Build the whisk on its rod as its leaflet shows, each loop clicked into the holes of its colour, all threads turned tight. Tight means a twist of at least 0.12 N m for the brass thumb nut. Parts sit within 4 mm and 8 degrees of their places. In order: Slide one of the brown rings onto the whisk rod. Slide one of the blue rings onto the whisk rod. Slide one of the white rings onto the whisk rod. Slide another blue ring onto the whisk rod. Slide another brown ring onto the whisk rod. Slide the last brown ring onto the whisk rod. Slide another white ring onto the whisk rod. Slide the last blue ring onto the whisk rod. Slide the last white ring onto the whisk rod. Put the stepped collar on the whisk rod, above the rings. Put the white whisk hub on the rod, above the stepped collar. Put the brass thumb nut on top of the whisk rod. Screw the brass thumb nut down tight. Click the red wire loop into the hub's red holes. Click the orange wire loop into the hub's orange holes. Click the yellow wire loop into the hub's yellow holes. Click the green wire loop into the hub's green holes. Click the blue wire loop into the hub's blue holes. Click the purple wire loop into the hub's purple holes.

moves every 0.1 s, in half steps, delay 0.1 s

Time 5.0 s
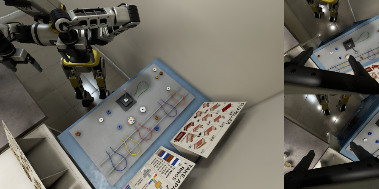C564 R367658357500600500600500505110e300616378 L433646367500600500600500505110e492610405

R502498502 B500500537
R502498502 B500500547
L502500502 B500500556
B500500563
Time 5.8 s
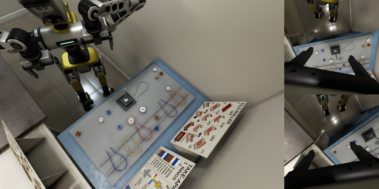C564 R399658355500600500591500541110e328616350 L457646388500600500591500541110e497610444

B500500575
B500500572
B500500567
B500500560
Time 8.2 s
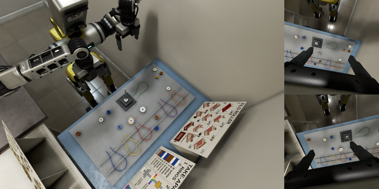C564 R447658347500600500570500572110e384616316 L489646399500600500569500572110e505610467

L503502496
L506502489498502498500
L510504480495502495500
L514508470493504495500e512508482
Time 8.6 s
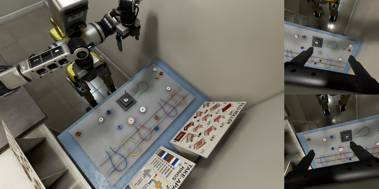C564 R447658347500600500570500572110e384616316 L490646397502600498570500571110e505610466

L520510461491506494500e517512475
L526512450489506492500e518514469
L528514440488508489500e519516465
L529518432484510489500e522520461
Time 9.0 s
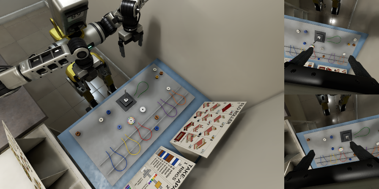C564 R447658347500600500570500572110e384616316 L496649386507599490574501568110e510613459

L533520425482510488500e525526458
L535520417480510488500e528532452
L534522409478512488500e528538450
L533524403474514487500e526544448
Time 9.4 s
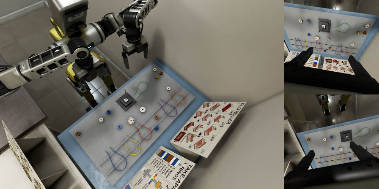C564 R447658347500600500569500572110e384616316 L503654368515596475579504561110e515620448

L534524399472514486500e526552448
L534526399472512488500e526560448
L536528399472512488500e524568450
L536530399470510488500e520574451
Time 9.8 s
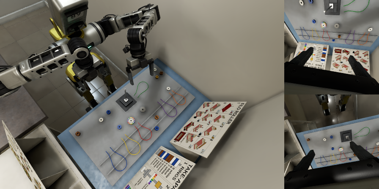C564 R447658347500600500570500572110e384616316 L510659345519587454586508551110e521633436

L535532403469508490500e517582454
L536534409469506490500e512586458
L541538416469504490500e507590463
L543542425472502488500e502592470
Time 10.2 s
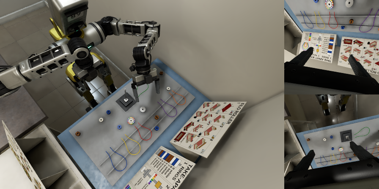C564 R447658347500600500570500572110e384616316 L519667325522573435589512545110e523651426

L545548435474498489500e498594471
L547552446476496489500e490600476
L551558457480494490500e485598483
L551566469484492489500e482590490
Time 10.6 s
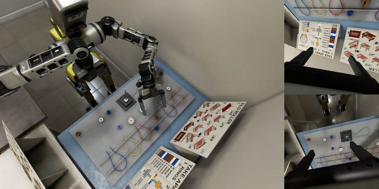C564 R447658347500600500569500572110e384616316 L529679313529559425588513545110e521672421

L549570479486490489500e477588493
L547574489490490490500e474584499
L542576496494490489500e473574501
L538576503496490489500e473566505
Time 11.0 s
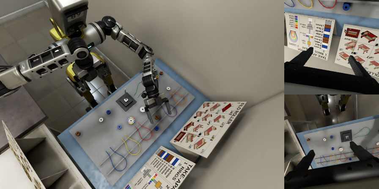C564 R447658347500600500570500572110e384616316 L539695309539550423586510550110e516690420

L533574508498490489500e470562506
L528570512500490492500e472554507
L524564515502492492500e474546507
L519556516502494492500e478538506
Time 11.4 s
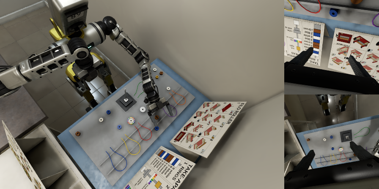C564 R447658347500600500570500572110e384616316 L546711312548547426583504556110e509702422

L514546513503494494500e480530506
L510536510503496496500e483524503
L507524507
L503516507500498498500
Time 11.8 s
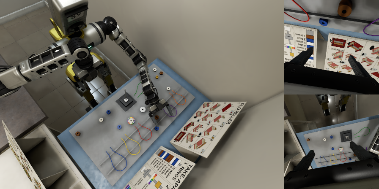C564 R447658347500600500570500572110e384616316 L548719314551547428582501558110e506708423

hold
hold
hold
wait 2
R501502504502502498500
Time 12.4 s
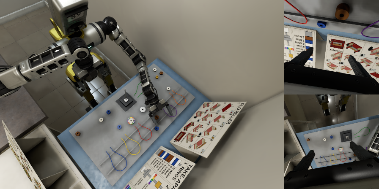C564 R447658347500600500570500572110e384616316 L549720315552547428581500559110e506708423

R508506514509504498500
R513510525519508498500
R521512539527512497500
R525512552536516495500
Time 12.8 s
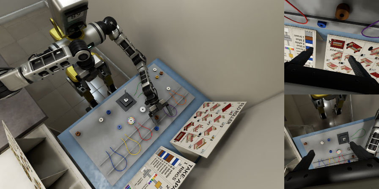C564 R450660353502599513574490567110e385618314 L549720315552547428581500559110e506708423

R531510563545522497500e515536476
R535502572555530499500e519544473
R538490577562534504500e518548473
R542478577571540510500e518554473
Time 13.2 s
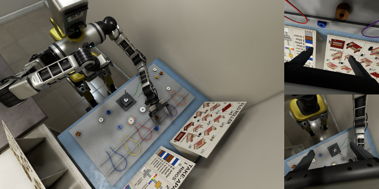C564 R458660368510586550585467541110e389627309 L549720315552547428581500559110e506708423

R549462573580546516500e516562472
R553446561587550525500e513568474
R561434542593552534500e513576476
R570426516599554544500e509582477
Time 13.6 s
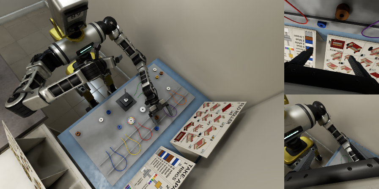C564 R470649382524543587596477485110e393641304 L549720315552547428581500559110e506708423

R577426482604554553500e502586480
R583436451608552562500e501586486
R589454420611548567500e494588489
R590480391614546571500e489588494
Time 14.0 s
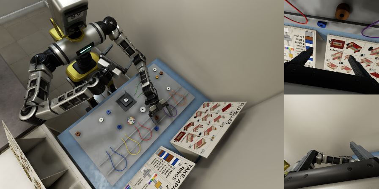C564 R488635372553488584578546457110e393659301 L549720315552547428581500559110e506708423

R586514370616542574500e484590499
R579550358616540574500e483590505
R565584356614538571500
R547616362611534568500
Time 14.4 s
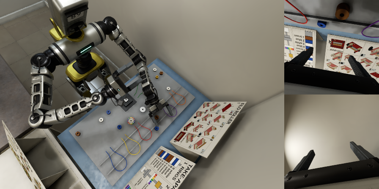C564 R505645342587472540527596509110e389678301 L549720315552547428581500559110e506708423

R530640376607534566500
R512654394600534560500
R494660417593532557500
R480658437586530551500
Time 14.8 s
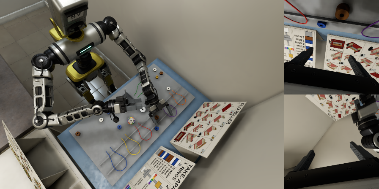C564 R508678319600500504497567574110e383692305 L549720315552547428581500559110e506708423

R470648455576528547500
R465634473565524541500
R462614484554522535500
R465594493543518531500
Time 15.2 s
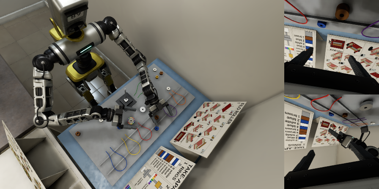C564 R500708311594533493500519598110e377700309 L549720315552547428581500559110e506708423

R470572498534514525500e488520512
R476550499523510517500
R485528501513506509500
R496510501
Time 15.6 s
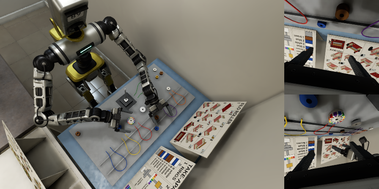C564 R495719311588546494507500600110e375703311 L549720315552547428581500559110e506708423

R500502500502500502500
hold
R500500500
R498502500500502500460 L500502500502500500460
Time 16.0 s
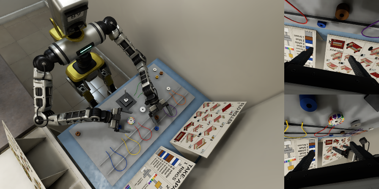C564 R495720311588547494507500600110e375703311 L549720315552547428581500559110e506708423

R488508500501508506460 L491512513507502505460
R474516497503516515460 L479524526514506511460
R458526494506526524462 L467538543522508514472
R444536493508534532500 L457548551529510518500
